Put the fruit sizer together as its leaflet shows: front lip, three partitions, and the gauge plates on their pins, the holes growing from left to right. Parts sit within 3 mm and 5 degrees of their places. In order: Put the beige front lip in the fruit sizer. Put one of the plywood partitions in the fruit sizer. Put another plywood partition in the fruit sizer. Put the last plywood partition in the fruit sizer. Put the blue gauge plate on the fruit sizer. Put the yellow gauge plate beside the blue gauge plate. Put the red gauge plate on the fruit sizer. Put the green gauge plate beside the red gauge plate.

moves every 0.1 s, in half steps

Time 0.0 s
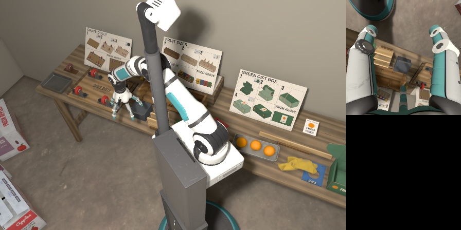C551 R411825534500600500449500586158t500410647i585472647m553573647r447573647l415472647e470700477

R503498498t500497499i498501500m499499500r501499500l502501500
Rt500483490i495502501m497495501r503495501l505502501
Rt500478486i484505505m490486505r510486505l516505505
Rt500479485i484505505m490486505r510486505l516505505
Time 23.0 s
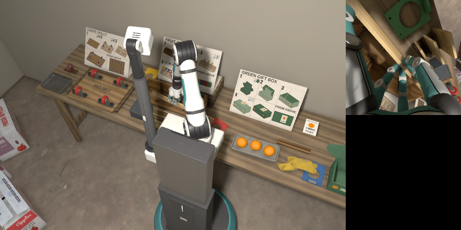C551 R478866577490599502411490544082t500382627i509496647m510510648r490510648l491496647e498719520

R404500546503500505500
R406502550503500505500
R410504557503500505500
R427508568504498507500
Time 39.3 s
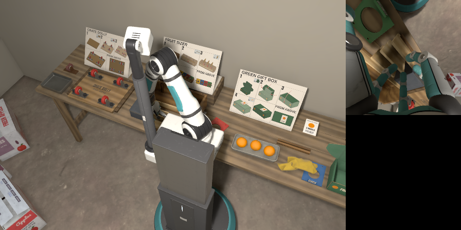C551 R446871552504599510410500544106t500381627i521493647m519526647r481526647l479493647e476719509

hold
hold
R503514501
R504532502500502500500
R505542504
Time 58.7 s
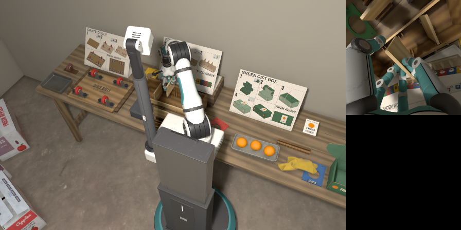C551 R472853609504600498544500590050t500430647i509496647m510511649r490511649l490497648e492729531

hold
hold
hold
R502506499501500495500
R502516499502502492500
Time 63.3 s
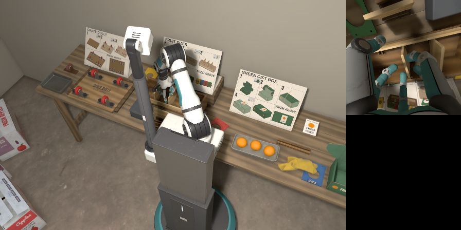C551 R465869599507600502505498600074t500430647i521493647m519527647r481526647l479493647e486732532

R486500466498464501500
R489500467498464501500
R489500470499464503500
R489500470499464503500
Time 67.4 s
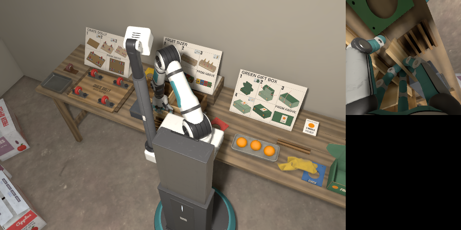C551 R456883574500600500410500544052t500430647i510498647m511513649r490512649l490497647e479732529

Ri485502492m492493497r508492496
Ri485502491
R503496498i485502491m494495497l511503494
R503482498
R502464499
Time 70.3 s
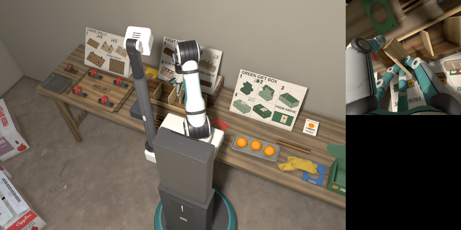C551 R491849591500600499531500595049t500430647i508496647m510510649r490510649l489496648e503717518

R535516530502526499500
R526514524502516499500
R515508510502508499500
hold
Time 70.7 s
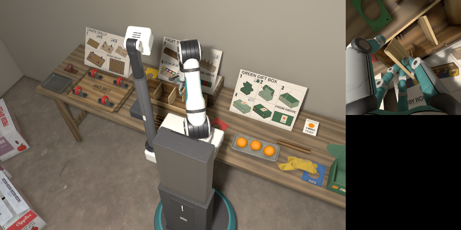C551 R497853597501600500544500590049t500430647i508496647m510510649r490510649l489496648e504720523

hold
hold
R501510502501504497500
R500522504502506496500
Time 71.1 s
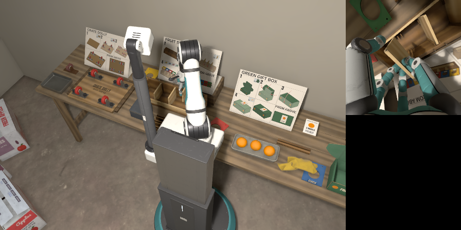C551 R497853597501600500545499589049t500430647i508496647m510510649r490510649l489496648e504721523

R499526503502506496500
R499526498
R501532497
R502540499
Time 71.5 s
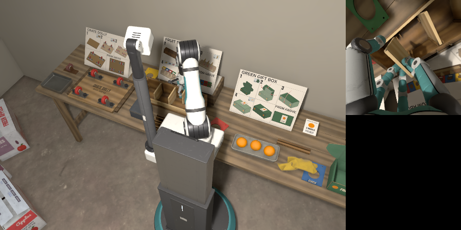C551 R497861598504600501548498588049t500430647i508496647m510510649r490510649l489496648e503724527

R504546500
R504550502
R503548501
R502544499
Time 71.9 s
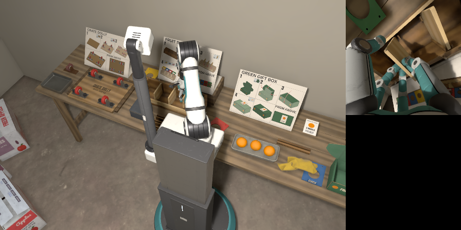C551 R497872598504600501548498588049t500430647i508496647m510510649r490510649l489496648e503730534

R501538497
R501534497500500500500
R501532497498500501500
R502530499
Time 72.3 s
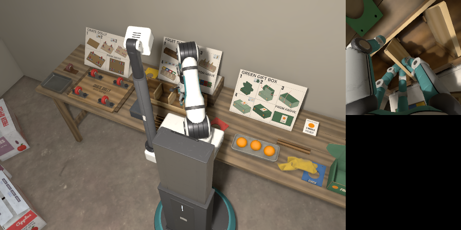C551 R497880598503600500548499588049t500430647i508496647m510510649r490510649l489496648e502735538

R502516499
hold
hold
hold
Ri507498501m504506501r496506501l493498501
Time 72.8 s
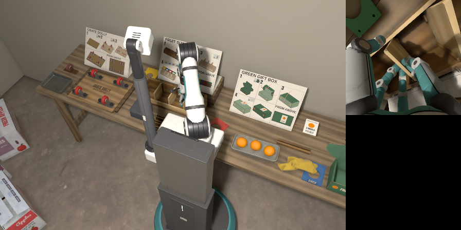C551 R498882599503600500548499588049t500430647i508496647m510510649r490510649l489496648e502737540

hold
Rr496506500
Ri507497500m504506500r496506500l493497500
R501498497i507498500m504506500r497506500l493498500
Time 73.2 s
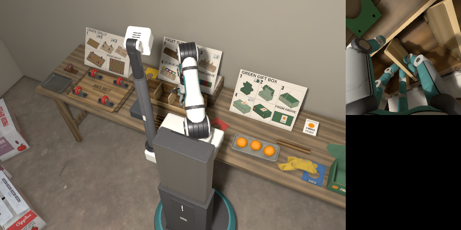C551 R498882598503600500548499588059t500430647i515494648m513516650r486516650l483494649e502737540

Ri507499500m503506500r497507500l493498500
R501498497498500501500i506499500m503507500r497507500l496499499
Rm503506499r497506499
Rm504506499r496506499
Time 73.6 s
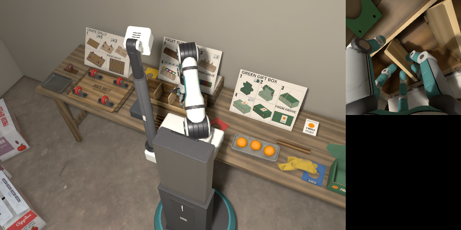C551 R497882598503600499548500588068t500430647i521493647m517522649r483523649l477493648e502737540

Rm504506499r496506499
Rm504506499r497506499
Rm502504498r498503498
R501496497i501500499
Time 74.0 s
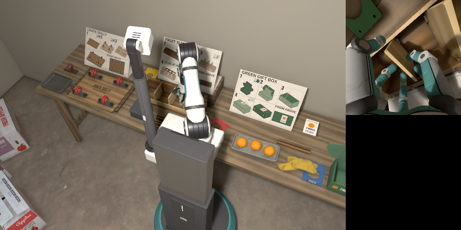C551 R497882598503600499548500588078t500430647i523492647m521529648r479529648l477493647e502737540

R501480497
R502462496
R508448493
R517444485501502502500
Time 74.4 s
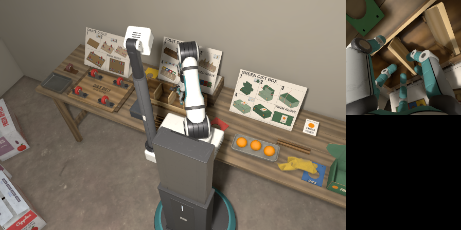C551 R498876598503600499548500588079t500430647i523492646m521530647r478530647l477493647e503732536

R541452463501508502500
R567466441502512503500
R578482429503514505500
R580496423503516505500
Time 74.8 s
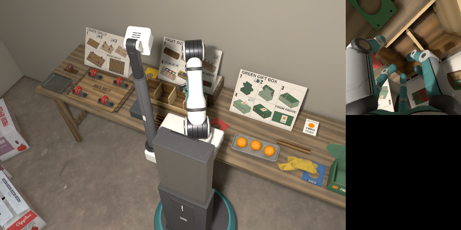C551 R508868589500600501553499585079t500430647i523492646m521530647r478530647l477493647e510723527

R579504422502518503500
R578506420502520503500
R576506421503520505500
R575508419505520504500
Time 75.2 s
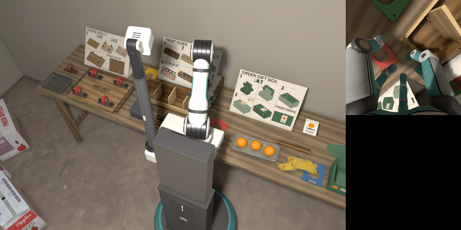C551 R527870571496600504566500575079t500430647i523492646m521530647r478530647l477493647e520718519

R575508419505522504500
R574510418505522504500
R574510418505522504500
R573510416505524504500
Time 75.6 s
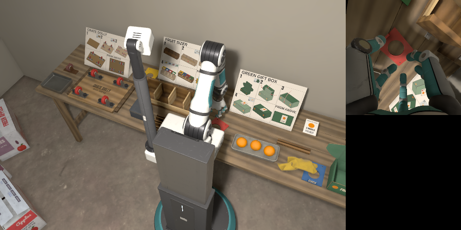C551 R541872556494599508576500565079t500430647i523492646m521530647r478530647l477493647e530716512

R573508416507524503500
R573508416507524503500
R573510416507524503500
R572510414507524503500
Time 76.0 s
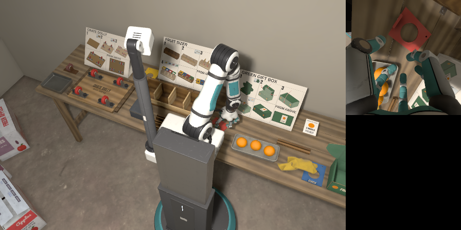C551 R559874536492598515588500547079t500430647i523492646m521530647r478530647l477493647e542716503

R572508414505524501500
R570508415505524501500
R570508418507526503500
R571508417507526503500
